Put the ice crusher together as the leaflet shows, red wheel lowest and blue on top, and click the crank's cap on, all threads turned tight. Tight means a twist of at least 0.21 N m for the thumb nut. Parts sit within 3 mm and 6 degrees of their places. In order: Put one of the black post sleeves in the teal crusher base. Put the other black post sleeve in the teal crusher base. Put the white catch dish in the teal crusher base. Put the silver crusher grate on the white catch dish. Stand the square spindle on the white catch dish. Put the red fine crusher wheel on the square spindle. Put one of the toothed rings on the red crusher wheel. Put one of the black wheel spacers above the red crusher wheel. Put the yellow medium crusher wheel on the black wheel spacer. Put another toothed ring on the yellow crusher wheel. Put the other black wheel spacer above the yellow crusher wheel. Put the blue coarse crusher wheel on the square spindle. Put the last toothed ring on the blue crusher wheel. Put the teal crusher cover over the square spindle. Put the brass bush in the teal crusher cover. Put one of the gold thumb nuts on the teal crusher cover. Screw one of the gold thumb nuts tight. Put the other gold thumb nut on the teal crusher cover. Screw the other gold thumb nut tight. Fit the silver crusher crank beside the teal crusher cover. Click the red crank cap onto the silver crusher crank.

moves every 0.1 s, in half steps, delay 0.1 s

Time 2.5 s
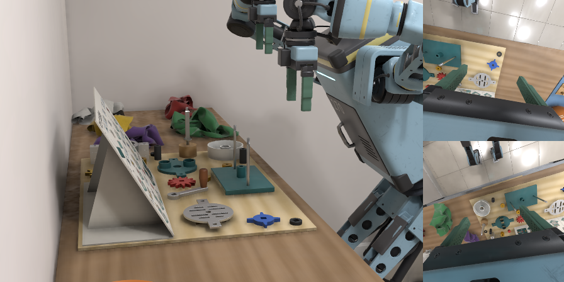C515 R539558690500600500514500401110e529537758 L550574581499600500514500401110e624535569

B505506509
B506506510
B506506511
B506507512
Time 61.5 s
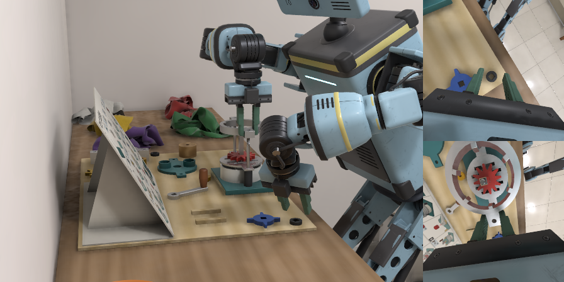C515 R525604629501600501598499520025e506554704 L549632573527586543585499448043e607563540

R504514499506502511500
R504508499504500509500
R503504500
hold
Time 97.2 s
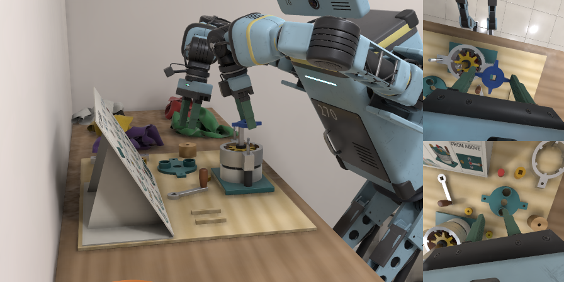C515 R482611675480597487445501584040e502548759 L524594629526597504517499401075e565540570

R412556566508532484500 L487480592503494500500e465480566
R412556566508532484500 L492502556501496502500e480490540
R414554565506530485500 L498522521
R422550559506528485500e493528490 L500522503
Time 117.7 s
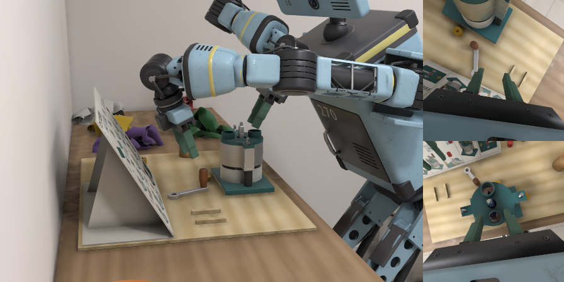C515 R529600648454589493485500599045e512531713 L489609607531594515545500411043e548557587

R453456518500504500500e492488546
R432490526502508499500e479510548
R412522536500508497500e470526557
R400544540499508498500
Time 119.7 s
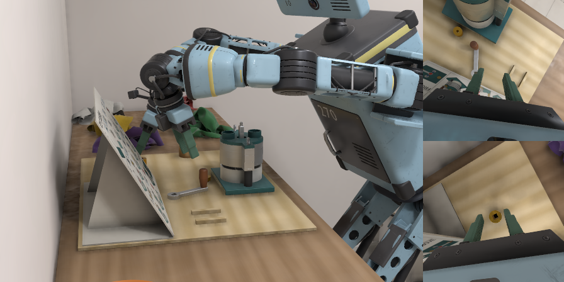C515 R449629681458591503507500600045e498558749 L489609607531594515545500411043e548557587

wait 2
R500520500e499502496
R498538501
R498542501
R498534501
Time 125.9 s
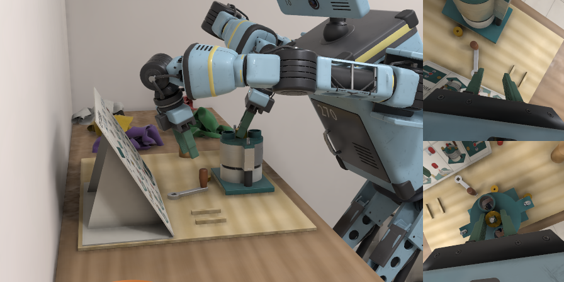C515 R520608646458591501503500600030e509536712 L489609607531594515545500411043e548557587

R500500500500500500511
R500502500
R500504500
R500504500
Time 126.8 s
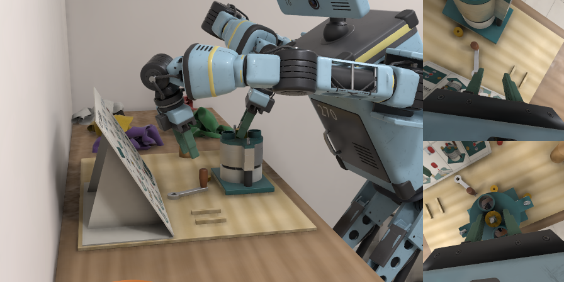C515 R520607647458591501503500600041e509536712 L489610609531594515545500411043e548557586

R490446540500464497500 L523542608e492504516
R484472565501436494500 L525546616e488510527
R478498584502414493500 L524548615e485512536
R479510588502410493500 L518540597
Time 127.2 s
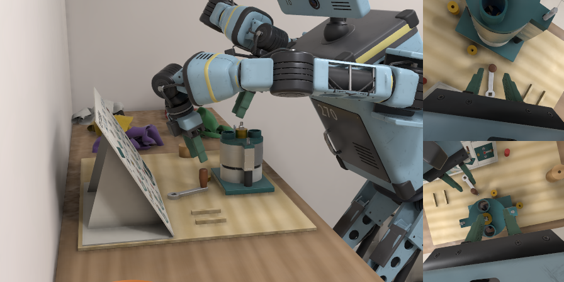C515 R518596655461592491475499597041e506533729 L494619631531594515545499411043e546559590

R484516585502416496500 L517536575
R488522577503420498500e506562638 L513534550
R489528566505422496500e516556618 L506528528
R493540558505428496500 L503526510
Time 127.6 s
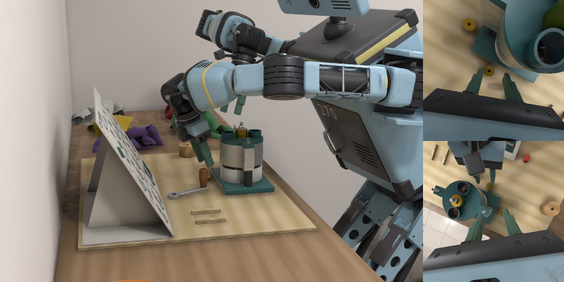C515 R515599673477593471422500562041e504545763 L497627648531594515545499411043e543562597

R492560546503454498500 L500518503
R491580534 L500510500
R494590519
R498586507e494538502
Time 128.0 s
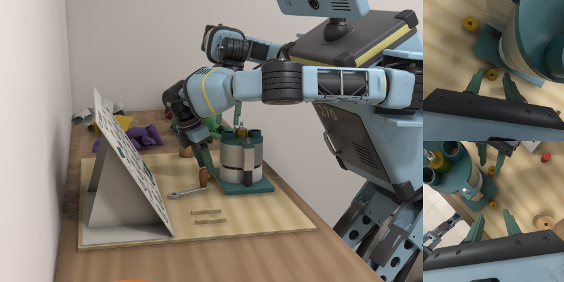C515 R513612684490594468405501532041e506558778 L498631650531594515545500411043e542565598

R500566500
R500544500
R500524500
R500510500
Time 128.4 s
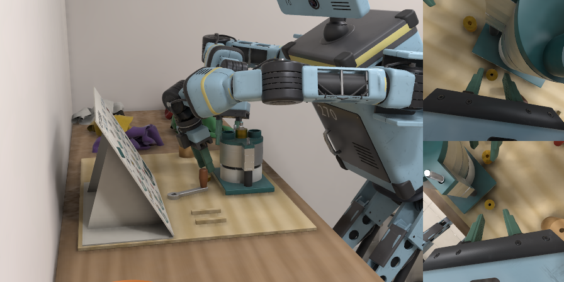C515 R513626685490594468405501532041e506565778 L498631650531594515545500411043e542565598

hold
hold
hold
L501516502501498502500
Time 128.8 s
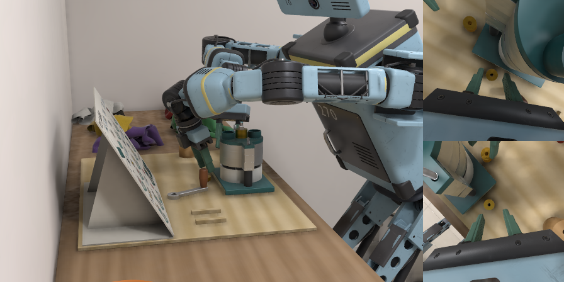C515 R513628685490594468405501532041e505566778 L498631650531594515545500411043e542565598

L500530503
L500532500
L500524500
L500518500
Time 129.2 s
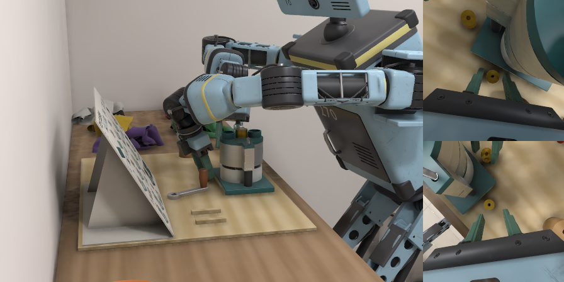C515 R513628685490594468405501532041e505566778 L498637650530594516546500411043e542568598

L500510500
L500504500
hold
L500500500500500500460
L500500500500500500460
L500502500500500500460
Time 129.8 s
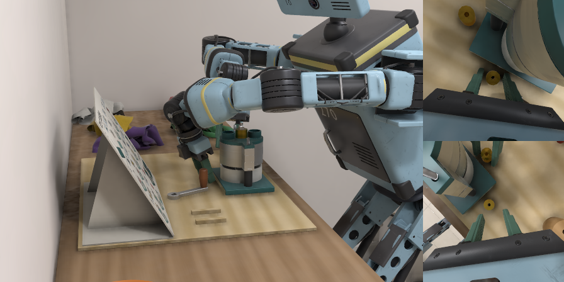C515 R513628685490594468405501532041e505566778 L498639650530594516546500411043e542569598

hold
L500500500500500500460
hold
hold
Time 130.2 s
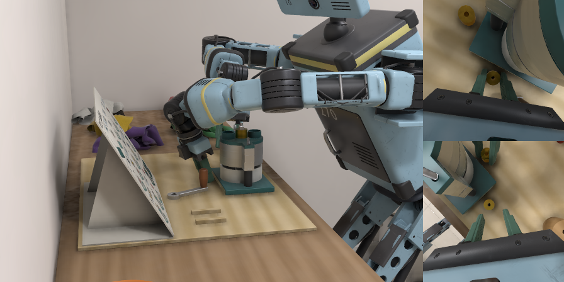C515 R513628685490594468405501532041e505566778 L498639650530594516546500411029e542569598

hold
L500470500e503476498
L500436500e503458498
L497406500e508446497
L500390500e508446497
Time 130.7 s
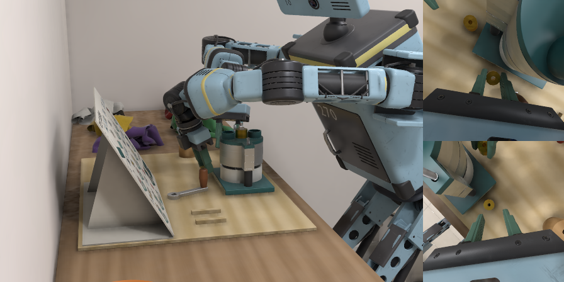C515 R513628685490594468405501532041e505566778 L498630650530594516546500411029e542565597

L500380500e511440502
L503384498e512442503
L512398489500496500500e516448491
L524416479500488500500e526452468
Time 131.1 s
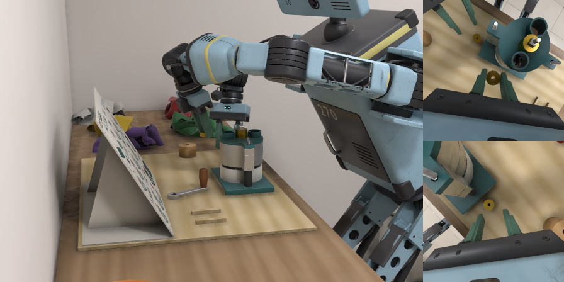C515 R513628685490594468405501532041e505566778 L498605650530594516546501411029e545552597

L544444465499454498500e546452428
L561468454500420497500e569456393
L572490443502406499500e593464375
L579504435500406500500e608468381
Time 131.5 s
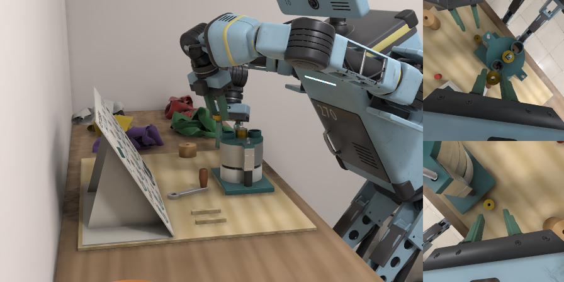C515 R513628685490594468405501532041e505566778 L509594642521594527578500437029e555542583

L576512438500414500500e608476401
L564516449502426499500e594494422
L539522468500454497500e553516450
L513528488e513522478
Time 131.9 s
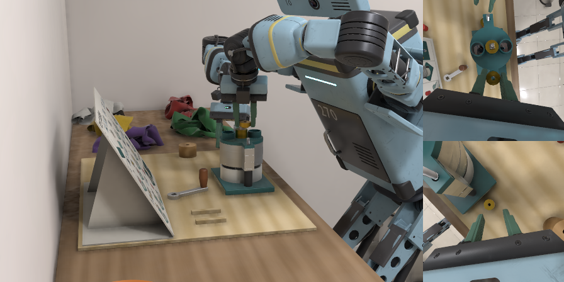C515 R513628685490594468405501532041e505566778 L524597630502594535600500492029e577537561

L502524499
L500512500
hold
hold
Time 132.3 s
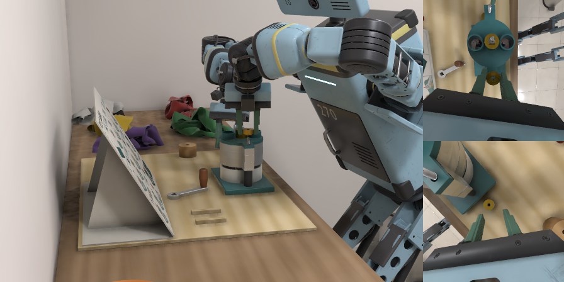C515 R513628685490594468405501532041e505566778 L524601629502594534600499495029e579540558

hold
hold
L501510502501500502500
L502518503
L501520502
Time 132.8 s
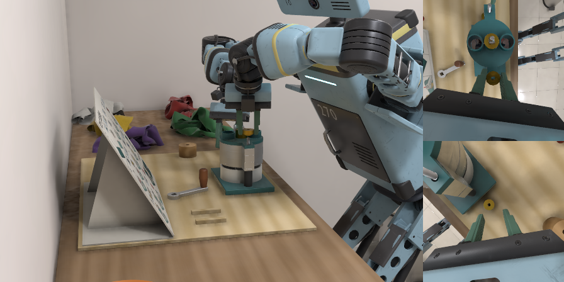C515 R513628685490594468405501532041e505566778 L525601629502594535600500495029e579541557

L498518501
L500518500
L500512500
hold
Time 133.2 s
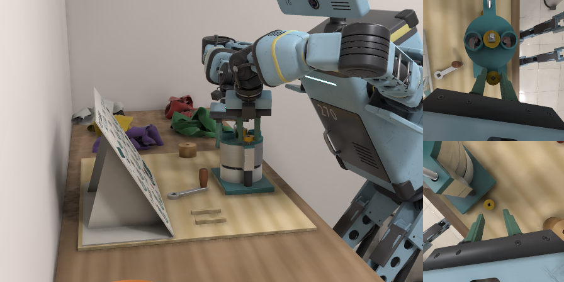C515 R513628685490594468405501532041e505566778 L525606629502594535600500495029e578542557

hold
L502504499500502500510
hold
hold
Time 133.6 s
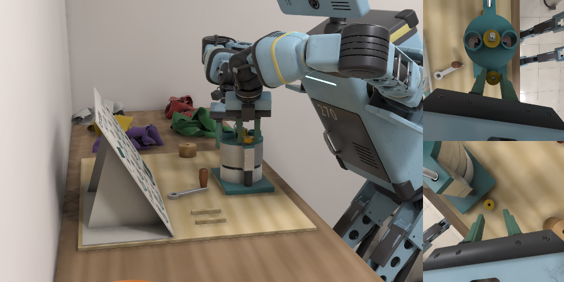C515 R513628685490594468405501532041e505566778 L525606629502594535600500494037e578543557

hold
L500500500493506500500
L499500498480520503500
L498500497471532504500
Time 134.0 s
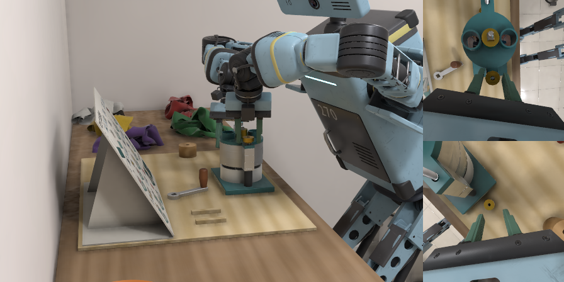C515 R513628684490594468405501532041e505566778 L525607629503595531600500490039e577542558

L498500497469536506500
L498502494470534507500e478470537
L498502494470534510500
L499502496477528510477
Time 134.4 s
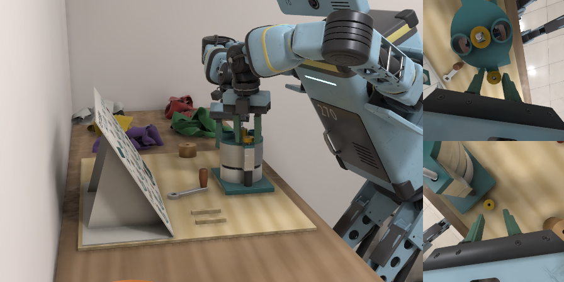C515 R513628685490594468405501532041e505566778 L524607628503600508594500465039e571537565

hold
hold
L498500501500500500500
L498500501500526500500
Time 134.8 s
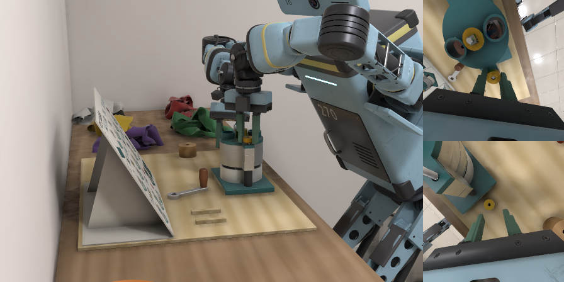C515 R513628685490594468405501532041e505566778 L524607628500600500590500456027e570534569

L498500501500572500500e497516492
L498500501500606500500
L498500501502616499500e493526490
L498500501502618499500
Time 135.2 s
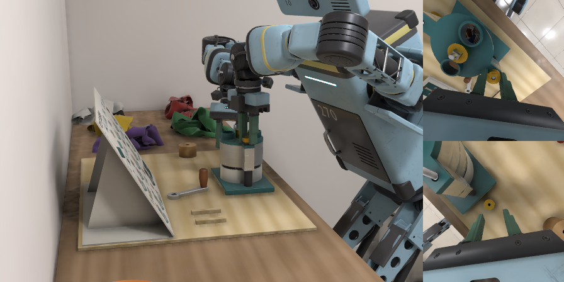C515 R513628685490594468405501532041e505566778 L524607628500600500552500415027e569537567

L498500501502618499500e494524492
L498500501502618499500
L498500501502618499500e496524491
L498500501502618499500
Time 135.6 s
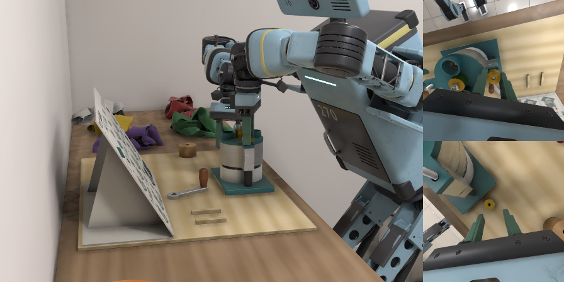C515 R513628685490594468405501532041e505566778 L524607628500600500467500406027e568543565

L498500501502618499500e495522494
L498500501502618499500
L498500501502618499500e496520495
L498500501500618497500
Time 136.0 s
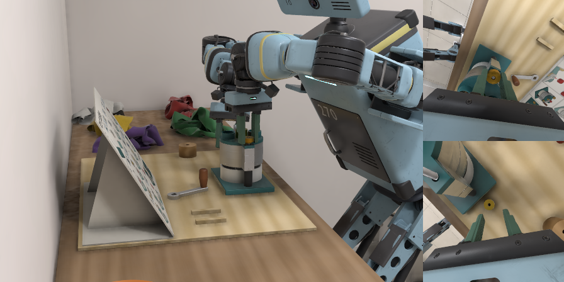C515 R513628685490594468405501532041e505566778 L524607628500600500406500466027e567548564

L498500501500618497500
L498498501502618499500e496516498
L498498501502618499500
L498498501500618497500
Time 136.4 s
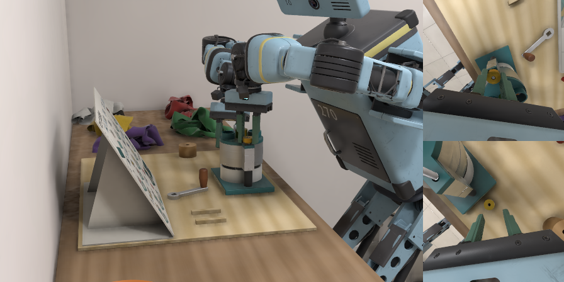C515 R513627685490594468405501532041e505566778 L524607628500600499414500551027e566552563

L498498501500618497500e494520499
L498498501500616497500e496512501
L498498501502616499500
L498498501502618499500e496514501
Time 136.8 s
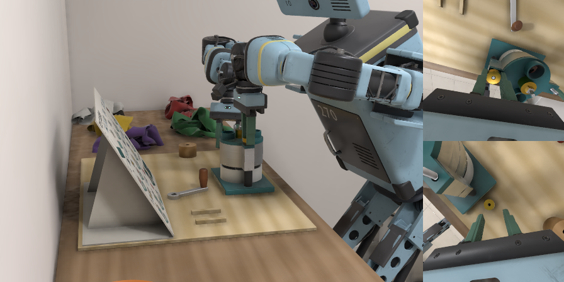C515 R513628685490594468405501532041e505566778 L525607628500600500485500599027e565556563

L498498501502618499500
L498498501502592499500
L498498501502544499500
hold
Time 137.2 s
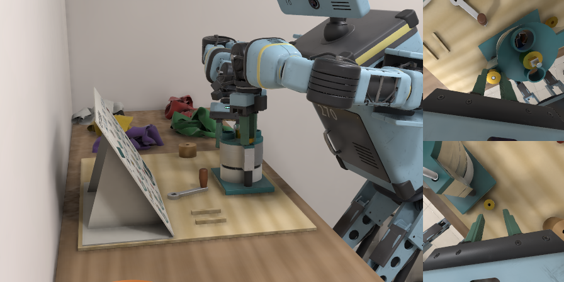C515 R513628685490594468405501532041e505566778 L525607628500600500555500584027e564559562

hold
L498498501500500500512
hold
L498500501
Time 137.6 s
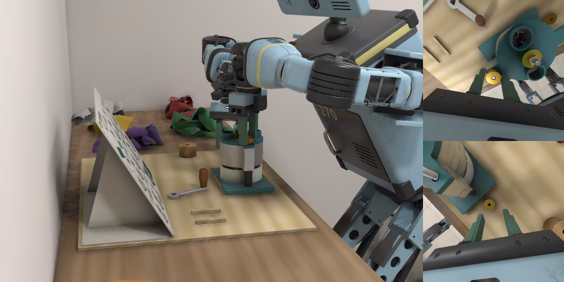C515 R513628685490594468405501532041e505566778 L524607628500600499556501583039e564559563

hold
L500500500502492499500
L502500499500452500500e503490500
L502500499500410500500
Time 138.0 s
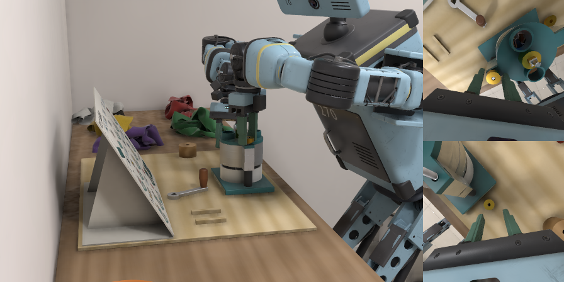C515 R513628685490594468405501532041e505566778 L524607628500600500551500586039e564559563

L500500500500392500500e502482503
L500500500500388500500
L500500500500388500500e504480502
L500500500500388500500
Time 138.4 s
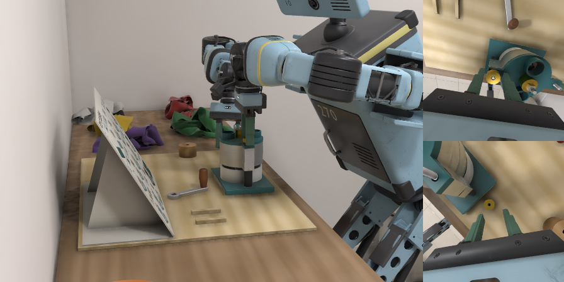C515 R513628685490594468405501532041e505566778 L524607628500600500473500596039e565556563

L500500500498388501500
L500502500498388501500e504482502
L500500500500388500500
L500498500500388500500
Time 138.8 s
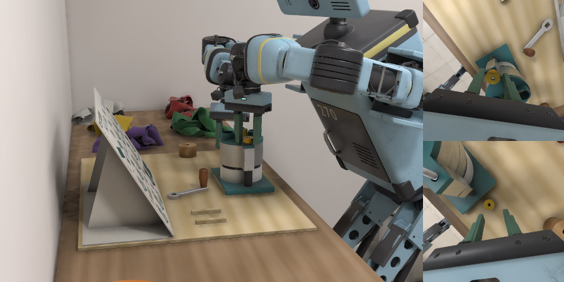C515 R513628685490594468405501532041e505566778 L524607628500600500410500544039e566552563

L500498500500386500500e504480505
L500500500500388500500
L500500500500388500500e504480505
L500500500500388500500
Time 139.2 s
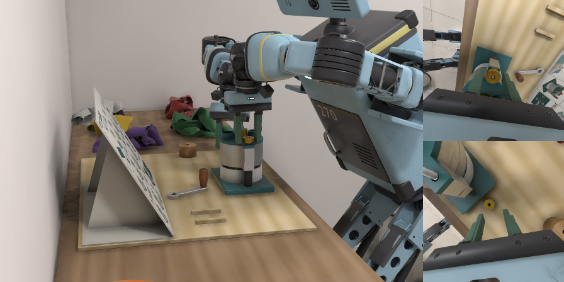C515 R513628685490594468405501532041e505566778 L524607628500600500408500462039e566549564

L500500500500388500500e503478508
L500502500499386498500
L500500500498386501500e505478506
L500500500498388501500
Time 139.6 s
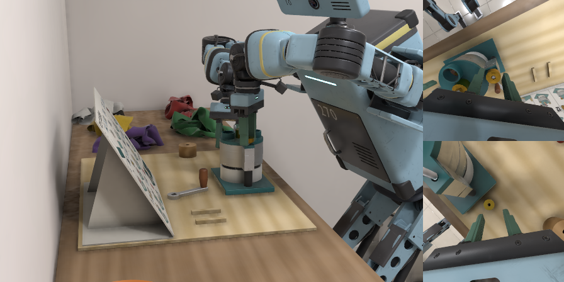C515 R513628685490594468405501532041e505566778 L524607628501600500468500405039e567544565

L502500499500388500500e506476508
L500500500500388500500
L500498500500388500500e507472510
L500500500498388501500
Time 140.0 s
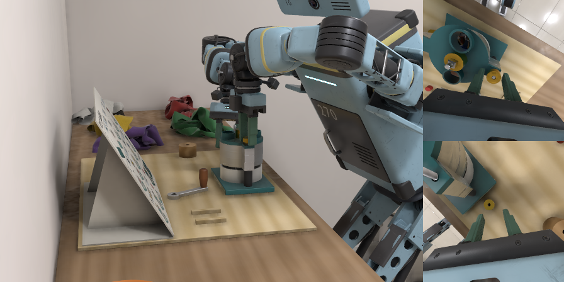C515 R513628685490594468405501532041e505566778 L524607628501600500549500413039e568539567

L500500500498388501500
L500500500500388500500e507474512
L500500500500388500500
L500500500498394501477
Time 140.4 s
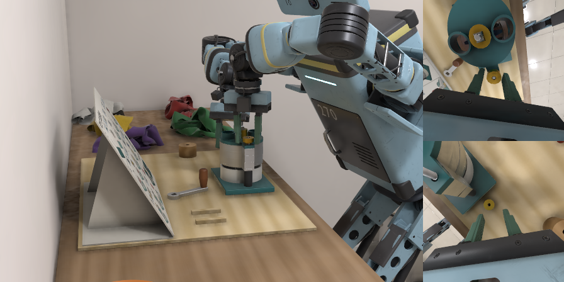C515 R513628685490594468405501532041e505566778 L524607628501600500598499479039e570534569

L500500500498434501500e506480511
hold
hold
L500498500500508500500
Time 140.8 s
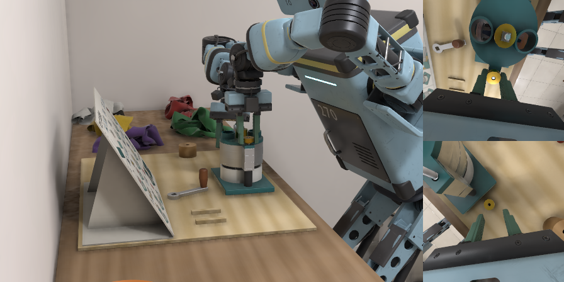C515 R513628685490594468405501532041e505566778 L524607628501600500598499519027e571530571

L498498501501548502500
L498498501503592500500e495524486
L498498501502612499500
L498498501502616499500
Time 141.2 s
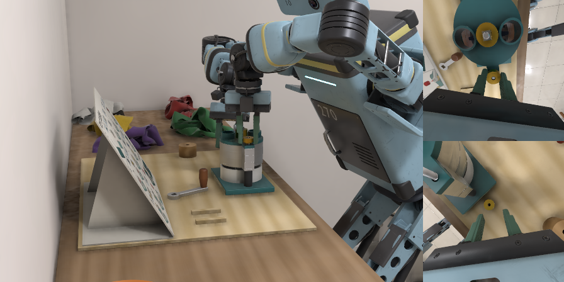C515 R513628685490594468405501532041e505566778 L524607628500600500597499474027e570532570

L498498501502616499500e495526486
L498498501502616499500
L498498501502616499500e494526489
L498498501502616499500
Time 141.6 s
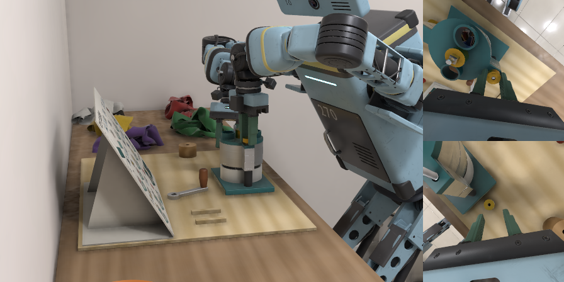C515 R513628685490594468405501532041e505566778 L524608628500600499542499409027e569538567

L498498501502616499500e496524491
L498498501502616499500
L498498501502616499500e495522494
L498498501502616499500
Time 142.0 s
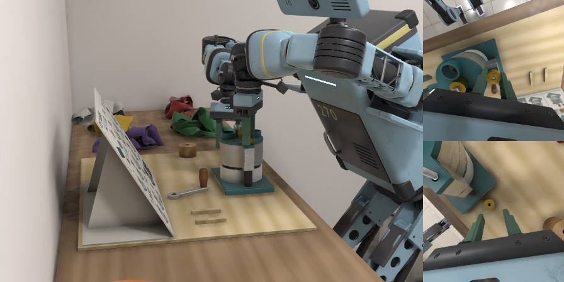C515 R513628685490594468405501532041e505566778 L524608628500600499458499409027e567544565

L498498501502616499500e495520496
L498498501500616497500
L498498501500614497500e495520496
L498498501502616499500
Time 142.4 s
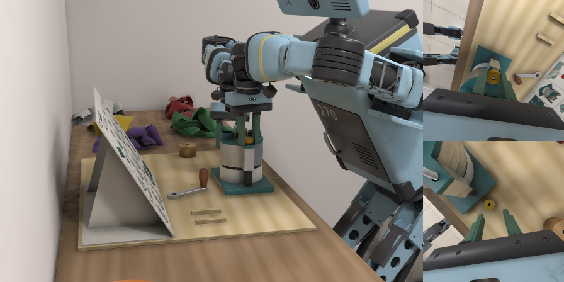C515 R513628685490594468405501532041e505566778 L524608628500600499404500473027e566548564

L498498501502616499500e496516498
L498498501500616497500
L498498501500616497500e494518499
L498498501502616499500
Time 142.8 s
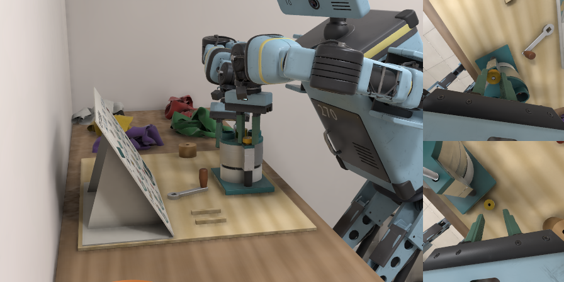C515 R513628685490594468405501532041e505566778 L524608628500600500417500556027e566552563

L498498501502616499500e496514501
L498498501502614499500
L498498501502616499500e497510500
L498498501500616500500
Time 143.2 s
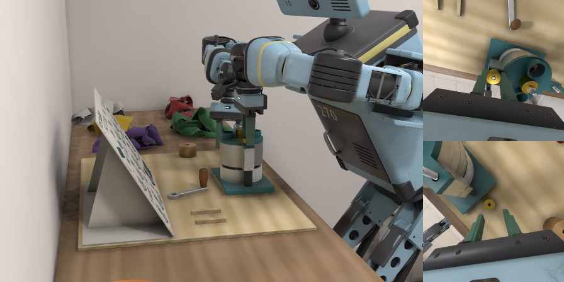C515 R513628685490594468405501532041e505566778 L524608628500600500489500599027e565556563

L498498501500616500500
L498498501502606499500
L498498501502566499500e497506500
L498498501500524500500
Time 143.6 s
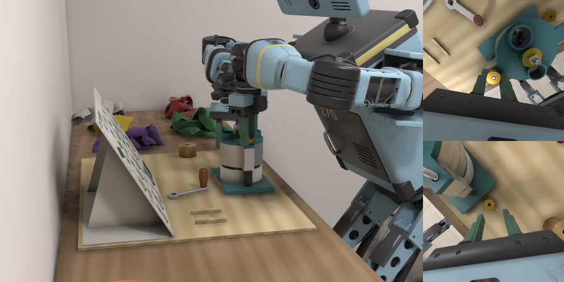C515 R513628685490594468405501532041e505566778 L524608628500600500563500577027e564560562

hold
hold
L498498501500500500512
hold
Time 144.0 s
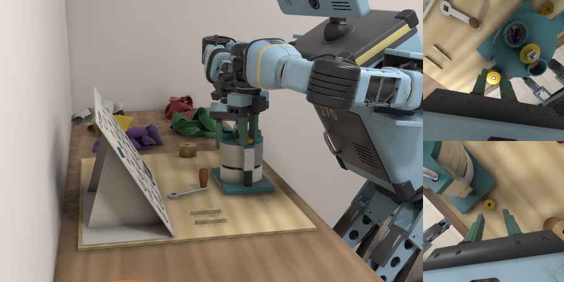C515 R513628685490594468405501532041e505566778 L524608628500600500567500574028e564560562

hold
hold
L500500500500474500500
L500500500500430500500
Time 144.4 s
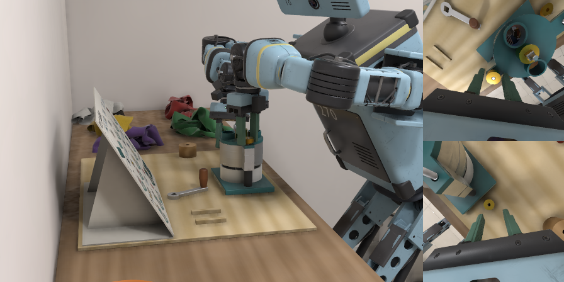C515 R513628685490594468405501532041e505566778 L524608628500600500565500576039e564559563

L500500500500398500500e503488500
L500500500500388500500
L500500500500388500500e502482503
L500500500500388500500
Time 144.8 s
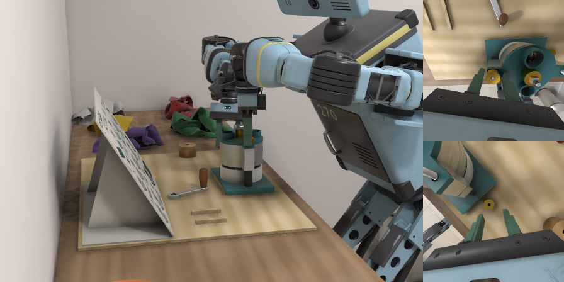C515 R513628685490594468405501532041e505566778 L524608628500600500497500600039e564558563

L500500500500386500500e504480502
L502500499500388500500
L500500500498388501500
L500500500498388501500e504482502
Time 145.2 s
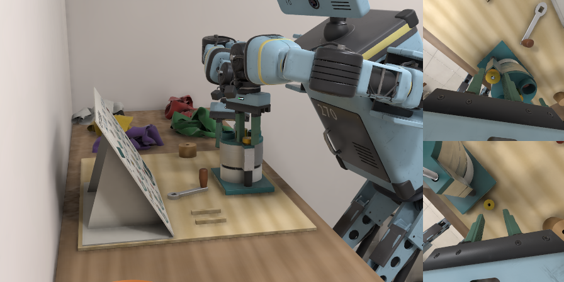C515 R513628685490594468405501532041e505565778 L524608628500600500423500564039e565554563

L500498500500388500500
L500500500500388500500e504480505
L500500500500388500500
L500500500500388500500e504480505
